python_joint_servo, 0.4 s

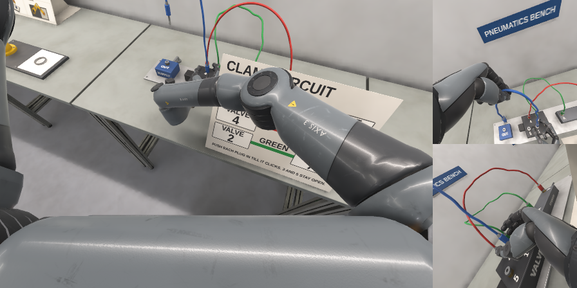R joints 83 -5 -104 45 -164 101 25, 675 35 108, 100 0 -4, 0 -100 5, 38, tips 16 19 124, 26 74 124, 6 74 125, -13 40 67. L joints 95 44 -47 60 86 -79 29, 731 100 461, -6 -33 -94, -97 24 -2, 0, tips 16 -43 124, 24 -51 125, 6 -46 124, -14 -43 57. Torso joints 683. Base. Head 0 62. Camera 115 0 559, 47 0 -88, 0 -100 0
right.servo_j([1.444, -0.088, -1.812, 0.782, -2.858, 1.755, 0.435])
right.gripper.move(0.038)
right.move_thumb(0.016, 0.019, 0.124)
right.move_index(0.026, 0.074, 0.124)
right.move_middle(0.006, 0.074, 0.125)
right.move_ring(-0.013, 0.040, 0.067)
left.servo_j([1.654, 0.763, -0.816, 1.042, 1.494, -1.377, 0.514])
left.gripper.move(0.000)
left.move_thumb(0.016, -0.043, 0.124)
left.move_index(0.024, -0.051, 0.125)
left.move_middle(0.006, -0.046, 0.124)
left.move_ring(-0.014, -0.043, 0.057)
torso.move(0.683)
base.move(0.000, 0.000, 0.000)
head.move(0.000, 1.081)

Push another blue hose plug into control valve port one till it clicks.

right.servo_j([1.426, -0.106, -1.816, 0.746, -2.868, 1.739, 0.437])
right.gripper.move(0.039)
right.move_thumb(0.017, 0.019, 0.124)
right.move_middle(0.006, 0.074, 0.124)
left.servo_j([1.629, 0.775, -0.813, 1.078, 1.489, -1.366, 0.526])
left.move_thumb(0.022, -0.073, 0.109)
left.move_index(0.022, -0.033, 0.117)
left.move_middle(0.006, -0.033, 0.116)
left.move_ring(-0.013, -0.042, 0.057)
